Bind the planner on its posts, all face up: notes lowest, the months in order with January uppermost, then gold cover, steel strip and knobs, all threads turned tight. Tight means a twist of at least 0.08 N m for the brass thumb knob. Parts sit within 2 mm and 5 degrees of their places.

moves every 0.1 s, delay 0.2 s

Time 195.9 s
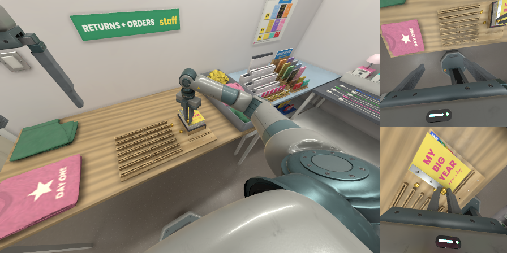C548 R497640385500600500570500428021e575595358 L418550303500600500588500547128e359504246

R501501497499551500500
hold
R501501497499512499500
hold
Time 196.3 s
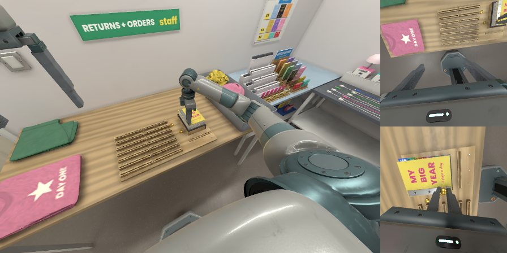C548 R497640384499600500517501402021e573599357 L418550303500600500588500547128e359504246

hold
hold
hold
R500500498500477500510e508477508
R500500498500455500509e514456515
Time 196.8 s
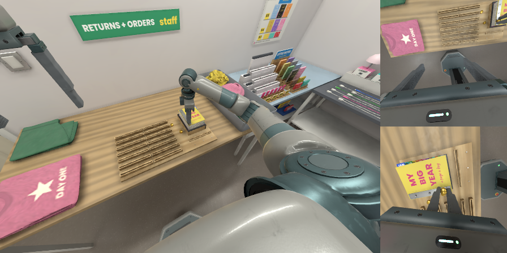C548 R497640384500600500511500401021e573599357 L418550303500600500588500547128e359504246

R501499499500436500500
R501499499499430500500e509465511
R501499499499428500500
R500499499500427501500
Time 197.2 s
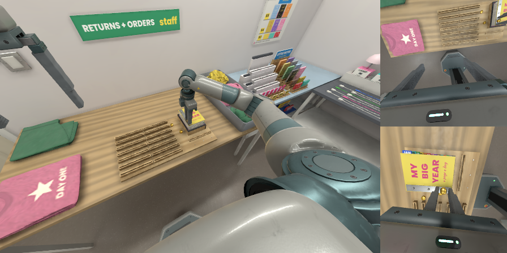C548 R497640384500600501547500412030e576590360 L418550303500600500588500547128e358504246

R500499499500427501500
R500499499500427501500
R500499498500427500500
R500498499500427500500
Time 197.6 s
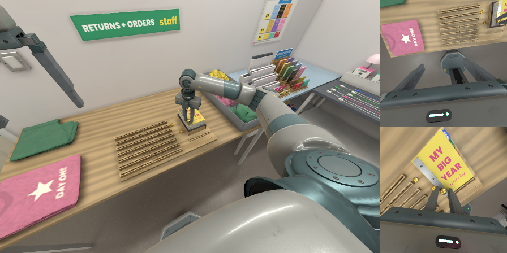C548 R497640384500600500598500482030e578583361 L418550303500600500588500547128e358504246

R500498499500427500500
R500499499500427500500
R500499499500427501500
R500499499500427501500
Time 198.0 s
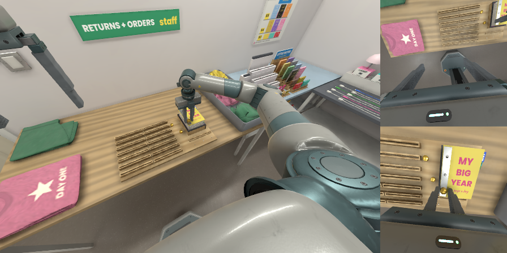C548 R497640384500600500586500550030e579581362 L418550303500600500588500547128e358504246

R501499499500427500500
R500499499500428500500
R500498499500428500500
R500499499500427500500
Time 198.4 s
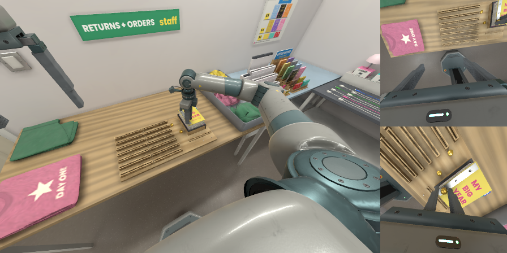C548 R497640384500600500523500597030e579579363 L418550303500600500588500547128e358504246

R500499499500427500500
R500499498500427500500
R500499499500427500500
R500499499500427500500
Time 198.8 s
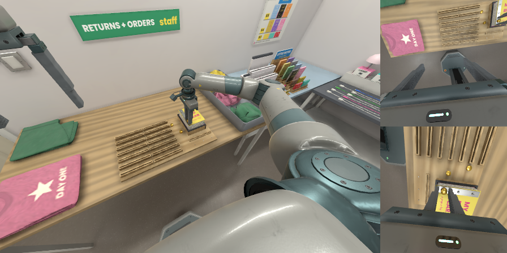C548 R497640384500600500446500584030e579576363 L418550303500600500588500547128e358504246

R501499499500427500500
R500499499500427500500
R500498499500427500500
R500499499500427500500e499491502
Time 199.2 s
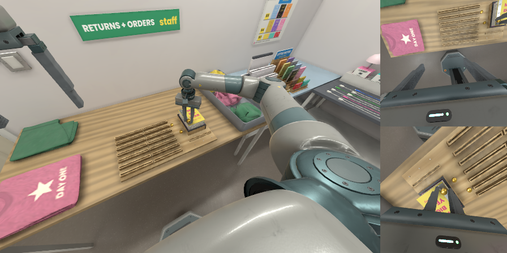C548 R497640384500600500402500519030e580574363 L418550303500600500588500547128e358504246

R500499499500427500500
R500499499500435500486
R500499499500473500500
R500499499500517500500
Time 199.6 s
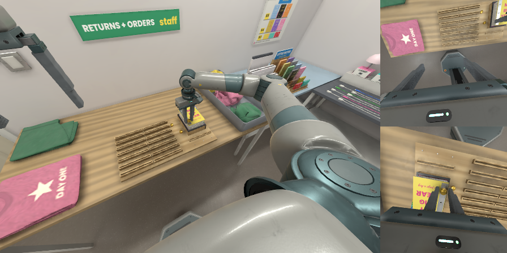C548 R497640384500600500419500442030e580572364 L418550303500600500588500547128e358504246

R500499498500552500500
R500499498500568500500
R500499498500572500494
R500499499500573500500
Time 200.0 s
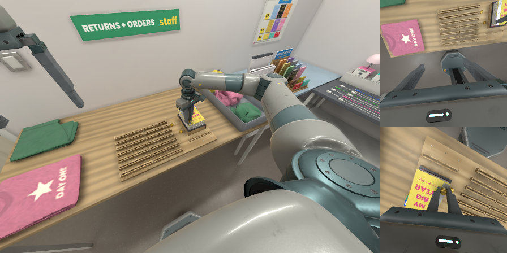C548 R497640384500600500422500437021e580572364 L418550303500600500588500547128e358504246

R501499499500574500500
R501499499500574500500
R501499499500575500500
R501499499500574500500e497505500
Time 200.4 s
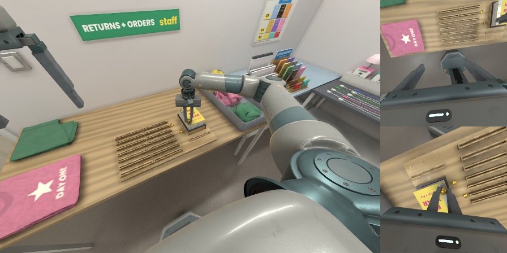C548 R497640384500600500401500512021e580574363 L418550303500600500588500547128e358504246

R501499499500574500500
R501499498500574500500
R501499498500575500500
R502499498499575500500
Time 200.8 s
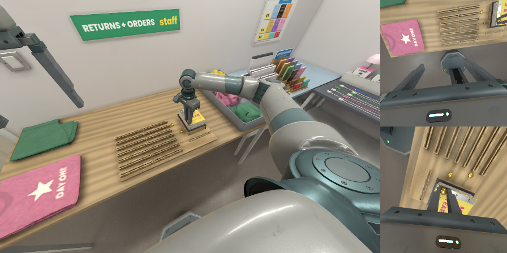C548 R497640384499600500442499581021e580576363 L418550303500600500588500547128e359504246

R502499498499574500500
R502499498499574500500
R502499498500574499500
R502499497500574499500
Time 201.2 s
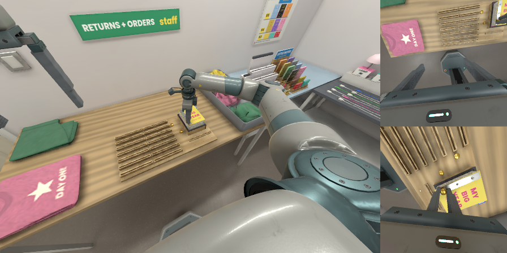C548 R497640384499600500520500598021e580578362 L418550302500600500588500547128e359504246

R502499497499574499500
R501499497499574500500
R501499497499574500500
R501499497499575499500e495507499
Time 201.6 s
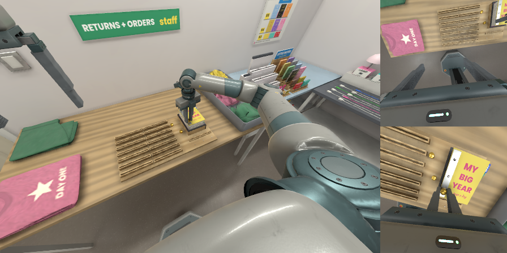C548 R497640384499600501590500543021e579582361 L418550302500600500588500547128e359504246

R501499497499574499500
R501499497499574500500
R501499497500574500500
R501499497500574500500
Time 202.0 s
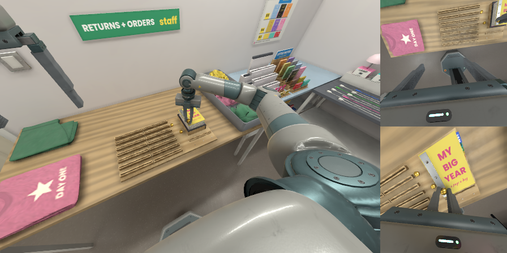C548 R497640384500600500596500473021e578584361 L418550302500600500588500547128e359504246

R501499497499574499500
R500499497499571500500
R500499497499552500500
hold
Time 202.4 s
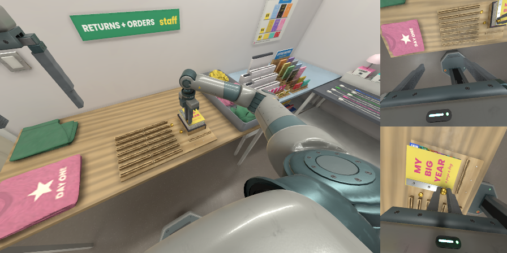C548 R497640384500600501546501411021e578588360 L418550302500600500588500547128e358504246

hold
hold
hold
hold
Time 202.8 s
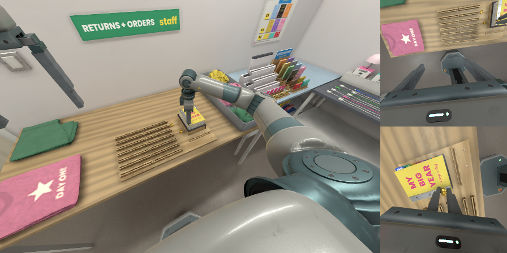C548 R497640384500600500502500400021e577590359 L418550303500600500588500547128e358504246

R500498498500477500510
R500498498500454500509
R500498499500434500500
R500499499500427500500
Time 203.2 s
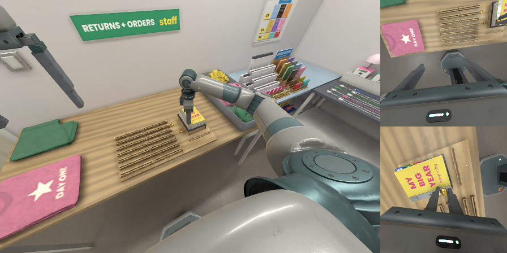C548 R497640384500600500505500400031e577590360 L418550303500600500588500547128e358504246

R500499499500426500500
R501499499500426500500
R500499499500425500500
R500499499500425500500
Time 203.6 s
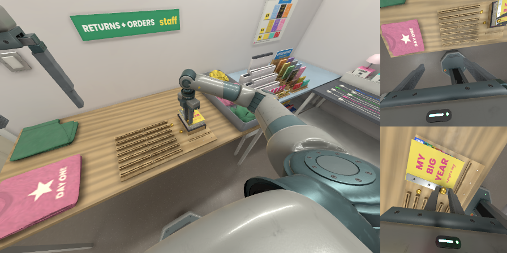C548 R497640384500600500572500431030e578586361 L418550303500600500588500547128e358504246

R500498499500425500500
R500499499500425500500
R500499499500425501500
R500499499500425501500
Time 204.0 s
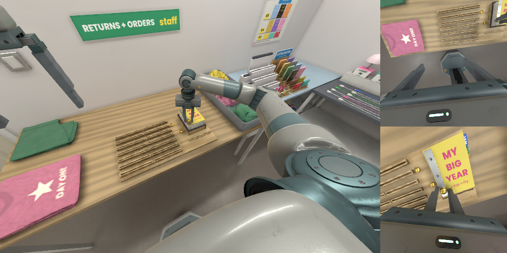C548 R497640384500600500600500506030e578583362 L418550303500600500588500547128e358504247

R500499499500425501500
R500498499500425500500
R501498499500425500500
R501499499500426500500
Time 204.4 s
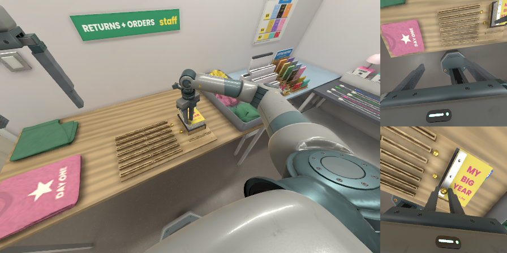C548 R497640384500600500563500578030e579580362 L418550303500600500588500547128e358504246

R500499499500426500500e500488503
R500499499500425500500
R500499498500425500500
R500499499500425500500
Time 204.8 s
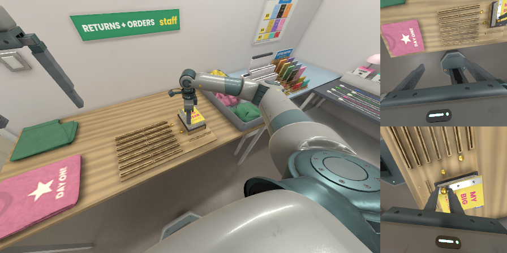C548 R497640384500600500485500599030e579577363 L418550303500600500588500547128e358504246

R500499499500425500500
R500499499500425500500
R500498499500425500500
R500499499500425500500
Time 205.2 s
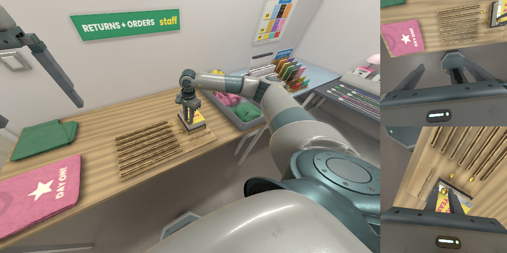C548 R497640384500600500417500556030e580574363 L418550303500600500588500547128e358504246

R500499499500425500500
R500499499500425500500
R501499499500425500500
R500498499500433500486
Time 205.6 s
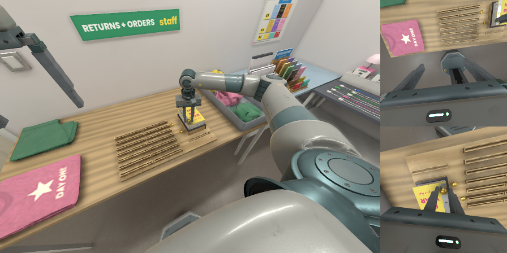C548 R497640384500600500403500476030e580572364 L418550303500600500588500547128e358504246

R500499499500471500500
R500499499500516500500
R500499498500552500500
R500499499500568500494
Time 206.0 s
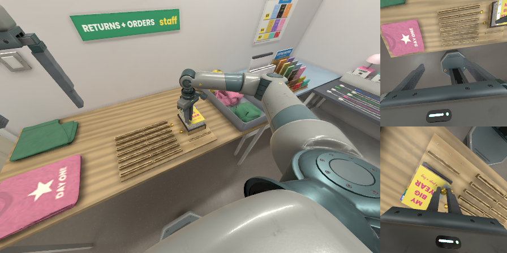C548 R497640384500600500443500418021e580571364 L418550303500600500588500547128e358504246

R500499499500573500500
R500499499500574500500e497504500
R500499499500574500500
R501499499500574500500
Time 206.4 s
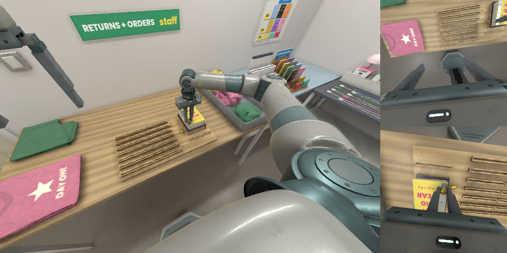C548 R497640384500600500403500477021e580573364 L418550303500600500588500547128e358504246

R501499499500574500500
R501499499500574500500
R501499499500574500500
R501499499500574500500
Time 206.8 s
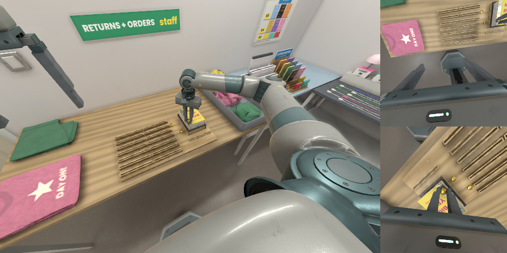C548 R497640384499600500412499547021e580574363 L418550303500600500588500547128e359504246

R502499498500574500500
R502499498500575500500
R502499498499575499500
R502499498499574499500
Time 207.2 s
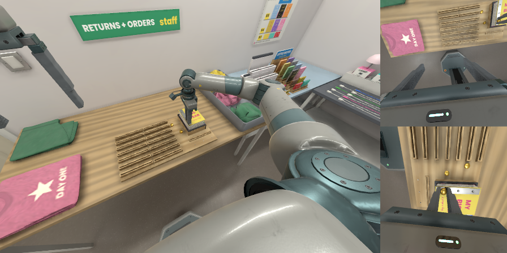C548 R497640384499600500474499597021e580577363 L418550303500600500588500547128e359504246

R502499498499574499500e496505500
R502499497500574500500
R502499497500574500500
R502499497500574500500
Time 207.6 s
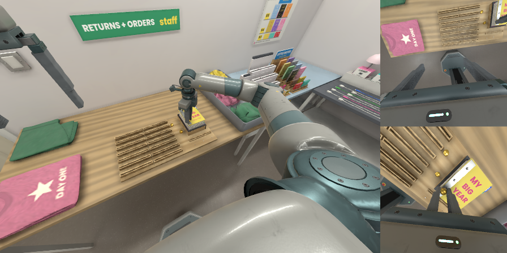C548 R497640384499600500553500585021e579580362 L418550302500600500588500547128e359504246

R502499497499574499500
R501499497499574499500
R501499497499574500500
R501499497499574500500
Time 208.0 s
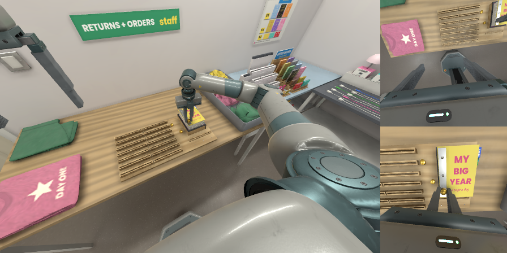C548 R497640384499600501598500519021e579582361 L418550302500600500588500547128e359504246

R501499497499574500500
R501499497499575500500
R500499497499575499500
R500499497499571499500
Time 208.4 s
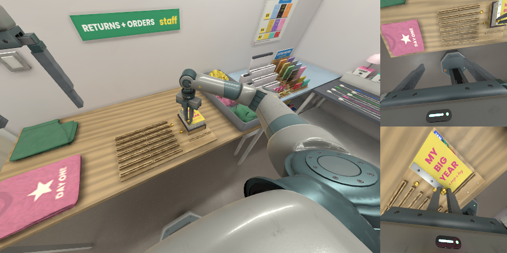C548 R497640384500600501581501441021e578585361 L418550302500600500588500547128e359504246

R500499497499551500500
R500499497500529500500
hold
hold
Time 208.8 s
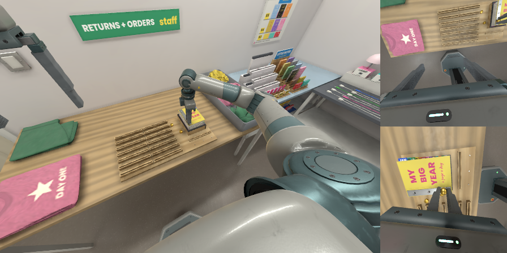C548 R497640384500600500516500401021e577589360 L418550303500600500588500547128e358504246

hold
hold
R500499497499476500510
R500499498499453500509
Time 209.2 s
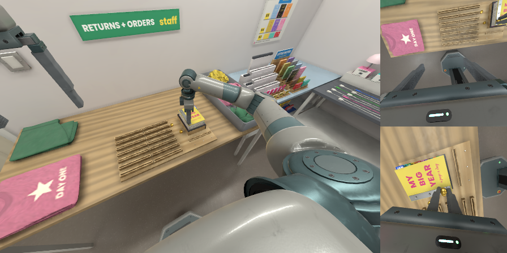C548 R497640384500600500506500400021e577590360 L418550303500600500588500547128e358504246

R500498499500434500500
R500499499500428500500
R500498499500427500500
R500499499500426500500
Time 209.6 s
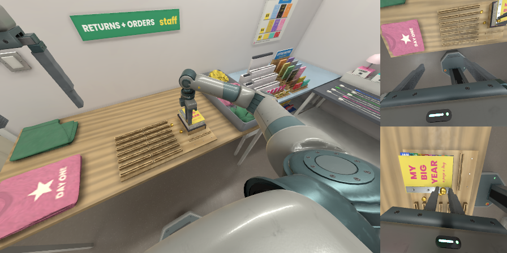C548 R497640384500600500543500410030e577588360 L418550303500600500588500547128e358504247

R500499499500426501500
R500499499500426501500
R501499499500426501500
R500498499500426500500
